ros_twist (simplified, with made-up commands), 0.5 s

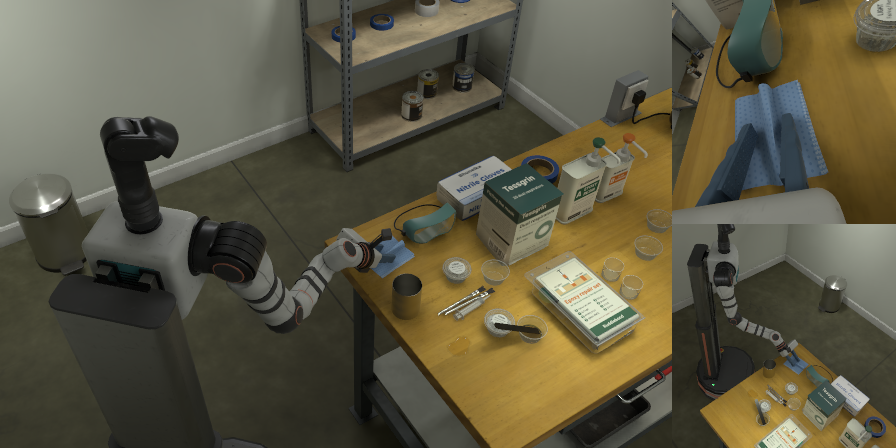R 514 -387 18, 63 -47 -61, -60 -80 0, 38. Camera -770 -603 1458, 68 19 -71, 25 -97 -2

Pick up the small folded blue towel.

twist: {linear: {x: 0.019, y: 0.023, z: -0.002}, angular: {x: 0.00, y: 0.01, z: 0.00}}
gripper: {position: 0.000}
